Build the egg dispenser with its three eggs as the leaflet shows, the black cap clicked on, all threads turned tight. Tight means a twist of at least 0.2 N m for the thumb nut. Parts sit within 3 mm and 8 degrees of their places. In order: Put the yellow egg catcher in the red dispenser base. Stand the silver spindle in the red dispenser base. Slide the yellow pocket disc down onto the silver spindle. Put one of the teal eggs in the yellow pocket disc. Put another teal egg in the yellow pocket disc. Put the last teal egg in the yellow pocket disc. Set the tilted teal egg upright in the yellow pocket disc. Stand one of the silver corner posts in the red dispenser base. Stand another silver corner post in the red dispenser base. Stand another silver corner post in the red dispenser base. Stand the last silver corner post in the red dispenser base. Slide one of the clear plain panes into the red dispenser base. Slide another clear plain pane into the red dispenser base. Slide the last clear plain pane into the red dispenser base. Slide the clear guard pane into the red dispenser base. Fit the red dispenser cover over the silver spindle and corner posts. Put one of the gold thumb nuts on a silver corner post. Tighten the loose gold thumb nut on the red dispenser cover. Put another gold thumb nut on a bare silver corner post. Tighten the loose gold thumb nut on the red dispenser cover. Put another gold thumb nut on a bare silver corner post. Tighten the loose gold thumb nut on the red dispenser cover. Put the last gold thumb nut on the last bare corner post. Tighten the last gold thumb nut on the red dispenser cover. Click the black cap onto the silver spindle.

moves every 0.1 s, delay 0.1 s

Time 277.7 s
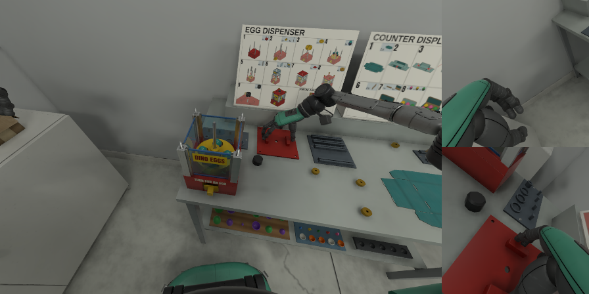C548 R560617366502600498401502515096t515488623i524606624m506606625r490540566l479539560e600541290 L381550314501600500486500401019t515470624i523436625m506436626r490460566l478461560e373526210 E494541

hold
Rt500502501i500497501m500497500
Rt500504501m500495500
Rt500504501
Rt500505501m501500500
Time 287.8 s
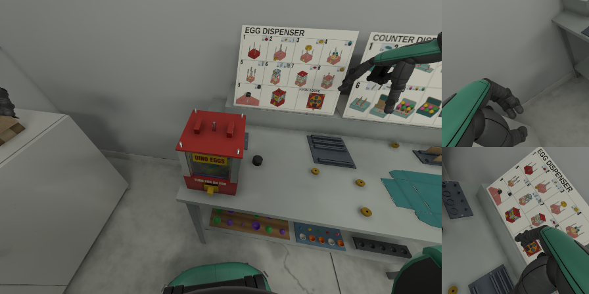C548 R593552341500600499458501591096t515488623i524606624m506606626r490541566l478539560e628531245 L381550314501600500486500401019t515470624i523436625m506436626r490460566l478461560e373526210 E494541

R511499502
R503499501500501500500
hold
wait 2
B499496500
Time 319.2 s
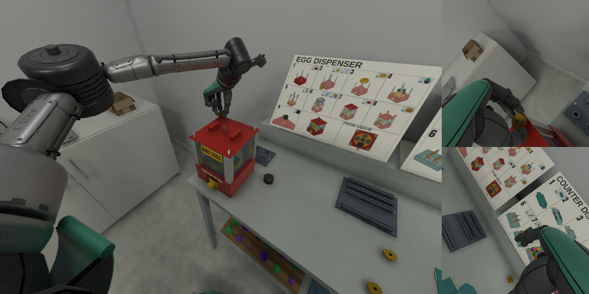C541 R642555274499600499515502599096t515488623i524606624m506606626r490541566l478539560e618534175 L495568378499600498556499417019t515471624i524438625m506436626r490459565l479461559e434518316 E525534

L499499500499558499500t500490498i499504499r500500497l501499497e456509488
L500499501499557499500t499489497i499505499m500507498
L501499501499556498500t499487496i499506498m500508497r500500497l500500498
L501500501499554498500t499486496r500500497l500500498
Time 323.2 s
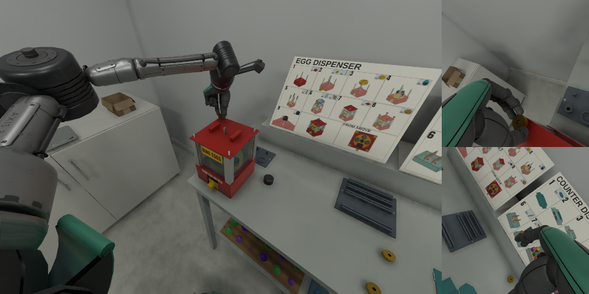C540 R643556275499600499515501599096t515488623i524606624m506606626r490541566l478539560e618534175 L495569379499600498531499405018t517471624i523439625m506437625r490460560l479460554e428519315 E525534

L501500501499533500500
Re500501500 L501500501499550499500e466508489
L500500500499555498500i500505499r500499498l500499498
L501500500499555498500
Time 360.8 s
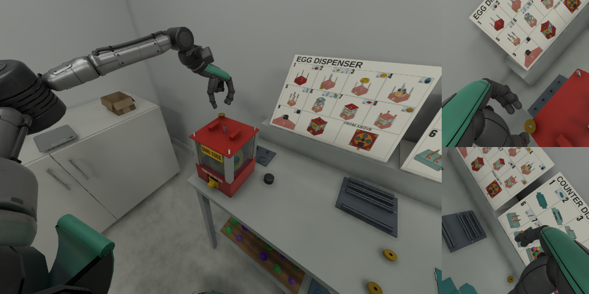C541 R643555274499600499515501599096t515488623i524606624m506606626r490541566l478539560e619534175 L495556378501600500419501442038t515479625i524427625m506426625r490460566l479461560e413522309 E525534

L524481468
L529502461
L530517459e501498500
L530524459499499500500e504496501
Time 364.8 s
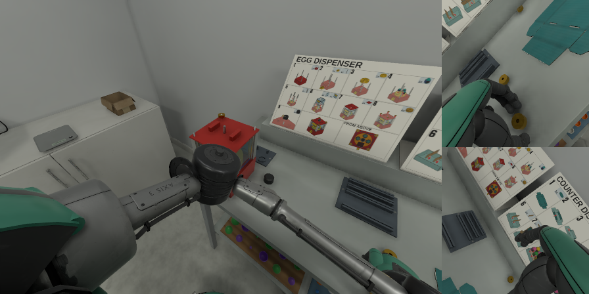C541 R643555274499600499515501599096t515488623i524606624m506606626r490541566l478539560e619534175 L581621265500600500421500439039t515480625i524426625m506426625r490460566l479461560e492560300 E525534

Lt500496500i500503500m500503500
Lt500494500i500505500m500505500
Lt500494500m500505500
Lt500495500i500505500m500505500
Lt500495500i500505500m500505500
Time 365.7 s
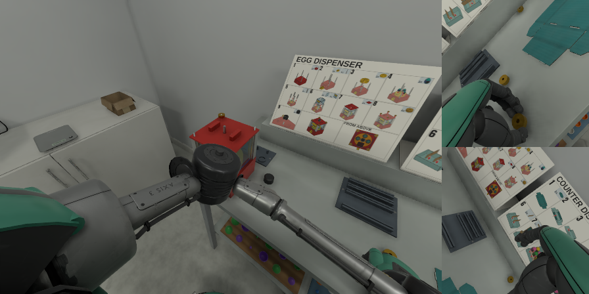C541 R643555274499600499515501599096t515488623i524606624m506606626r490541566l478539560e619534175 L581621265500600500421500439021t515471625i524436626m506435626r490460566l479461560e492560300 E525534

Lt501487496i499504498m500506497r500499499l500499498
Lt502476492i498508497m500510496r500500497l500500497
Lt502478493l501500497
Lr500500497l501500497
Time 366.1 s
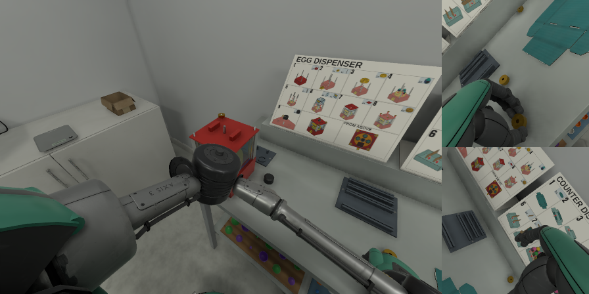C541 R643555274499600499515501599096t515488623i524606624m506606626r490541566l478539560e619534175 L581621265500600500421500439018t516469624i523437625m506435625r490460565l479461558e492560300 E525534

Lt501481494m499511496r500500497
Lr500500497l500500498
Lr500500497l500500498
hold
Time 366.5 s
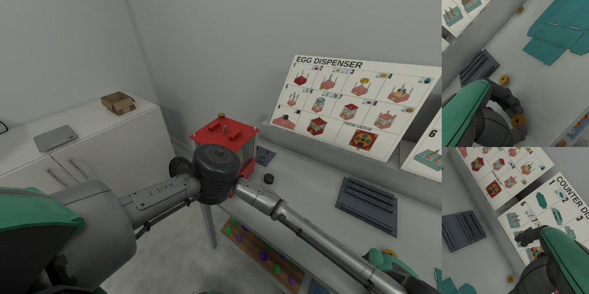C541 R643555274499600499515501599096t515488623i524606624m506606626r490541566l478539560e619534175 L581621265500600500421500439017t516469624i523437625m506435626r490460561l479461555e492560300 E525534

L500498500r500499497l500499498
L500490500e498504500
L500478499e496508499
L499465499r500499499l500499499e496509498
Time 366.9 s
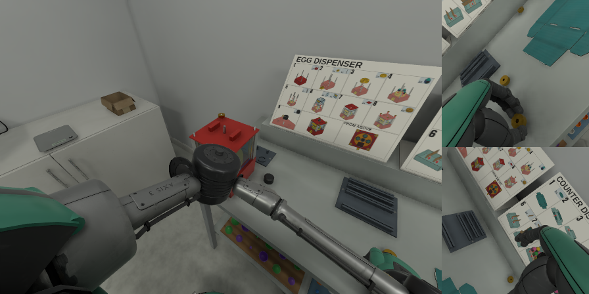C541 R643555274499600499515501599096t515488623i524606624m506606626r490541566l478539560e618534175 L581619265500600500421500439017t516469624i523437625m506435626r490460558l479460553e492561300 E525534

L498455501501499500500e499500501
L492450506501498500500t500480493i499509497m500512495l500499499e499484509
L485450512500496500500t501477492i499511497m500513495r499499499l500499499e495474516
L475458521500492500500t501475490i499512496m500514494e486468522
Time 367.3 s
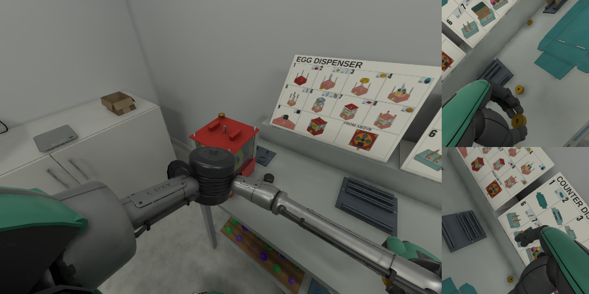C541 R643555274499600499515501599096t515488623i524606624m506606626r490541566l478539560e619534175 L580602266500600500421501438017t516469624i523437625m506435626r490459557l478459552e491560301 E525534

L466469529500489500500t502474489m500515493r499499499e476475524
L460476533500488501500r500499499e469485522
L458481534500487501500e465493520
L458482535500487501500e463494518
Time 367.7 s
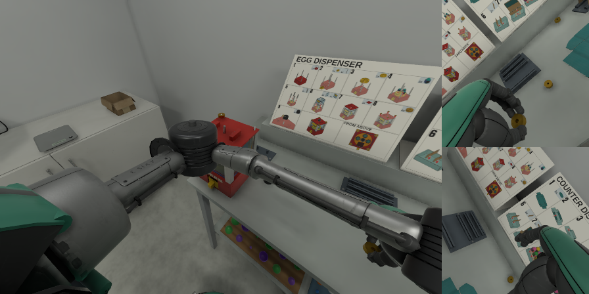C541 R643555274499600499515501599096t515488623i524606624m506606626r490541566l478539560e619534175 L566587276501600500431501428016t515468624i524439625m506435626r490458556l478458551e481550310 E525534

L458483535500487501500e461494516
L457483535500487501500e459488514
L457483535500486501500e457478513
L457482535500486501500e455472511
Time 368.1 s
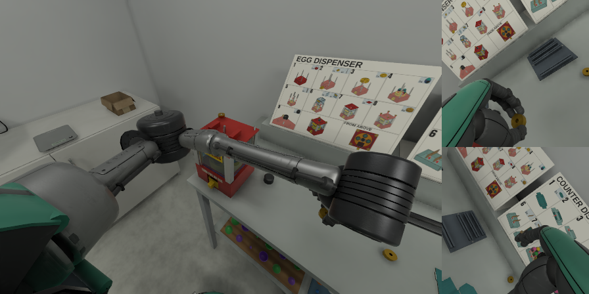C541 R643555274499600499515501599096t515488623i524606624m506606626r490541566l478539560e618534175 L548580291501600501445501416016t515468624i524439625m506435626r490457556l478458551e464547317 E525534

L457482535500487501500e452468507
L458482535499487501500e452475502
L458482535499487500500e453485497
L457482534500487500500
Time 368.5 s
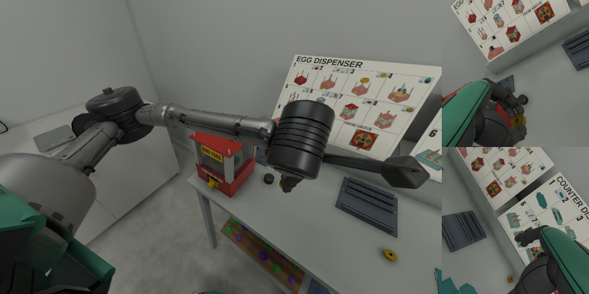C541 R643555274499600499515501599096t515488623i524606624m506606626r490541566l478539560e619534175 L530572305501600500462501407016t515468624i524439625m506435626r490457556l478458551e444536319 E525534

L457482535500487501500
L458482535500487501500
L458482535500487501500
L458482534500487501500e463492485
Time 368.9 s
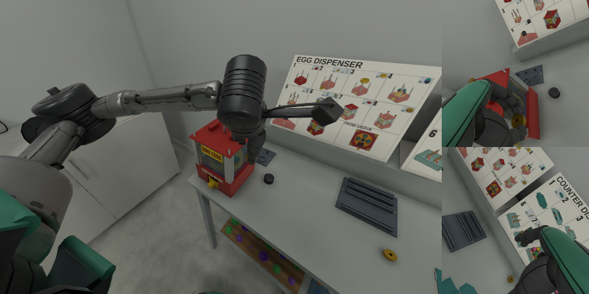C541 R643555274499600499515501599096t515488623i524606624m506606626r490541566l478539560e619534175 L512564319501600500481500402016t515468624i524439625m506435626r490457556l478458551e425534316 E525534

L458482534500487500500
L458482534501487500500
L458483534500487501500
L459483534500487501500
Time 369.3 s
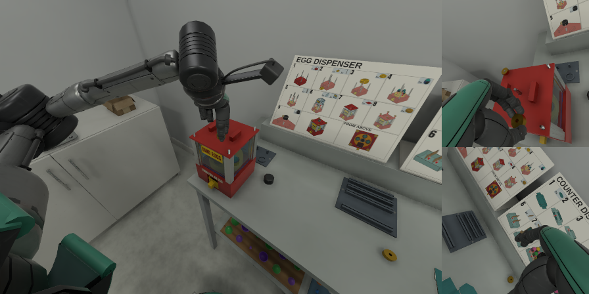C541 R643555274499600499515501599096t515488623i524606624m506606626r490541566l478539560e619534175 L494557334501600500499500400016t515468624i524439625m506435626r490457556l478458551e411532309 E525534

L461484532500487500500
L467490527501490500500
L475498521501492501500
L484508513
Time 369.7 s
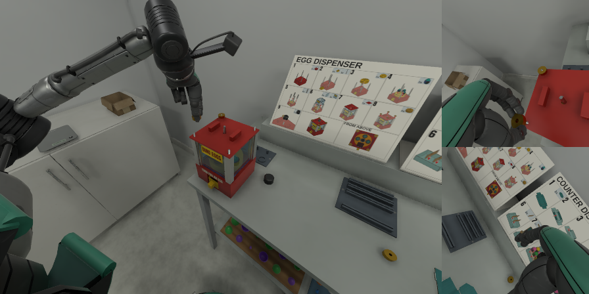C541 R643555274499600499515501599096t515488623i524606624m506606626r490541566l478539560e619534175 L479551345501600500516500401016t515468624i524439625m506435626r490457556l478458551e402531303 E525534

L492516506500497500500
L497520502
L499520501
L500519500
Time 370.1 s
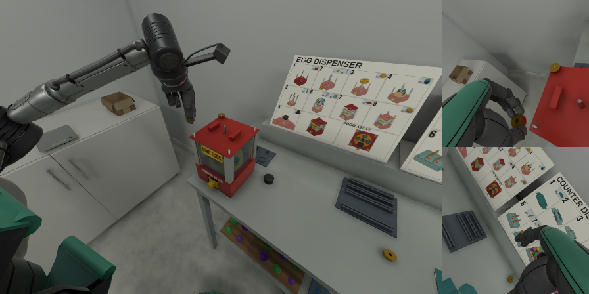C541 R643555274499600499515501599096t515488623i524606624m506606626r490541566l478539560e619534175 L473557350501600500522500402016t515468624i524439625m506435626r490457556l478458551e400533300 E525534

L501516499
L501509499
L500503500t502475491i497511496m499516493
hold
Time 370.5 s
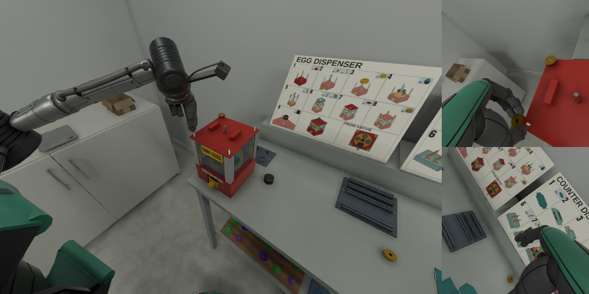C541 R643555274499600499515501599096t515488623i524606624m506606626r490541566l478539560e619534175 L473563350501600501522500402016t515468624i524439625m506435626r490457556l478458551e399535300 E525534

hold
L501503500500500502500
L502507500501501503500t502477492i499510497m500514494e504498503
L502508500t501482494i499507498m500512495r500499500
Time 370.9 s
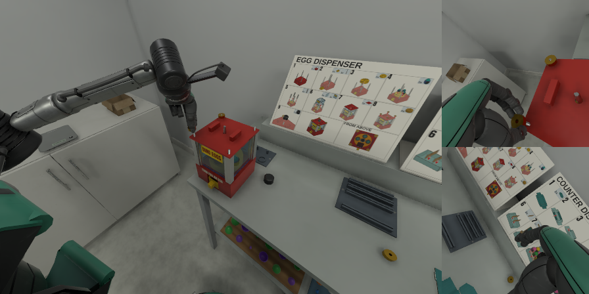C541 R643555274499600499515501599096t515488623i524606624m506606626r490541566l478539560e619534175 L473564350500600501522501402016t515468624i523438625m506435625r490457556l478458551e399535300 E525534

L501507500
hold
hold
L500500500
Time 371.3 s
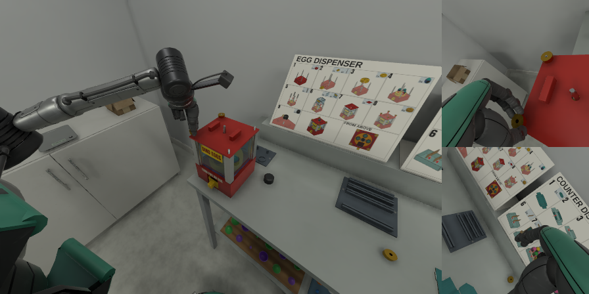C541 R643555274499600499515501599096t515488623i524606624m506606626r490541566l478539560e619534175 L474567350498600501521502402017t515469624i524438625m506435625r490457556l478458551e399534300 E525534

hold
hold
L500502500
L500504500
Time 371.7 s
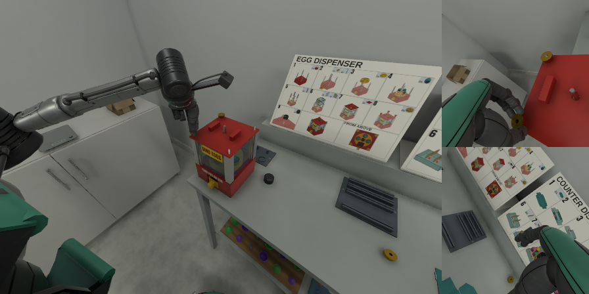C541 R643555274499600499515501599096t515488623i524606624m506606626r490541566l478539560e619534175 L474567350498600501521502402017t515469624i523438625m506435625r490457556l478458551e399534300 E525534

L499504500
L499501500
Lt501480493i499508497
Lt501478492i498510497m500514494
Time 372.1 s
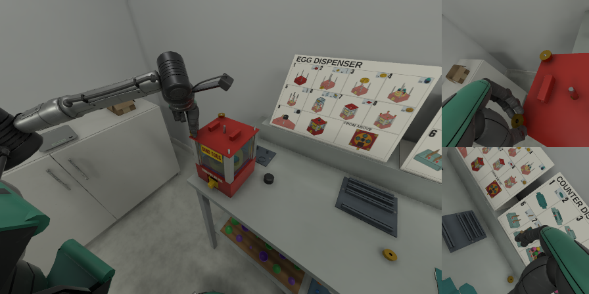C541 R643555274499600499515501599096t515488623i524606624m506606626r490541566l478539560e618534175 L474568351498600501521502402017t515469624i524438625m506435625r490457556l478458551e399535300 E525534

L499501500500504500500t502476491i498510496m500515493
L499501500499523501500t501479493i498509497m500513494
L499501499498544501500t501481494i499507497m499511495
L499501499499555500500t500483494i499506498m499510496
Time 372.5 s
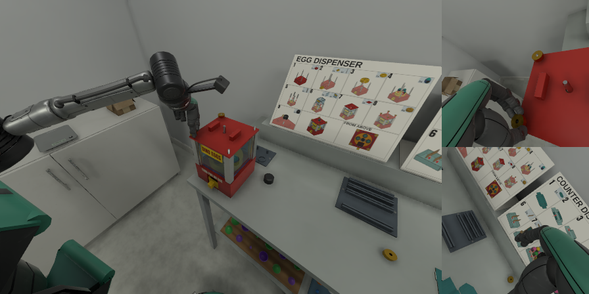C541 R643555274499600499515501599096t515488623i524606624m506606626r490541566l478539560e618534175 L474568350497600501499501400017t516469624i523439625m507436625r490457556l478458551e396535297 E525534

L499501499499557500500t500484495i499506498
L500501500499556500500t499485495
L500500500499555499500t499486496i499505498m500510496
L500501500499555499500t499486496i499505499m500509497
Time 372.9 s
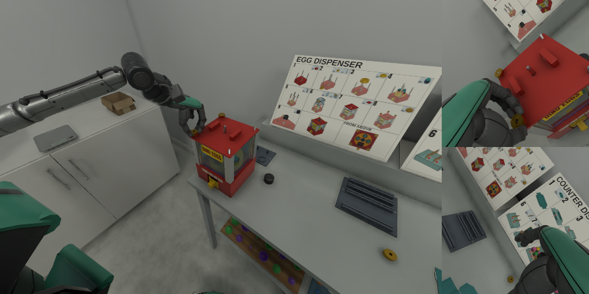C541 R643555274499600499515501599096t515488623i524606624m506606626r490541566l478539560e619534175 L474568350496600501434498425017t516469624i523438625m506436625r490457556l478458551e389534288 E525534

L500501500498555499500i499504499
L500501500498556500500t499486496m500508497e521502526
L501501500498557500500
L501501500499558500500
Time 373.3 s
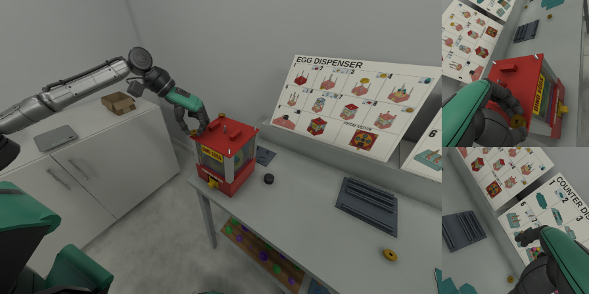C541 R643555274499600499515501599096t515488623i524606624m506606626r490541566l478539560e619534175 L473568350497600501400497496017t515470624i523439625m506436625r490457556l478458551e393535294 E525534

L501501500498558500500
L502501500498558501500i500503499
L502501500498557501500t499488496m500506498e545498528
L502500499499549501500t499495499i500501500m500502500e536490520
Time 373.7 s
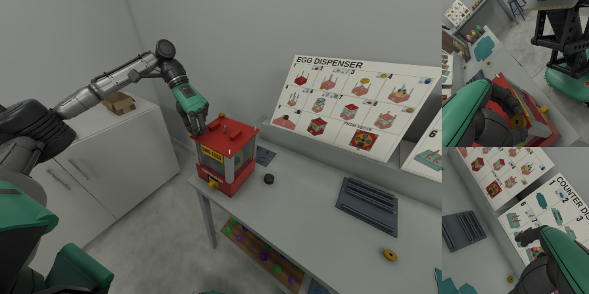C541 R643555274499600499515501599096t515488623i524606624m506606626r490541566l478539560e619534175 L473568350499600502438498578018t516471625i523439624m506437624r490457556l478458551e409537307 E525534

L503500499499539502500t499500500i500499500m500499500e528476513
L502500499499533502500t499500500i500498500m500498500e522463507
L501499499500525501500t499500500i500498500m500497500e516462503
L500499499500496500500t499500499i499497500m500496500e498476496
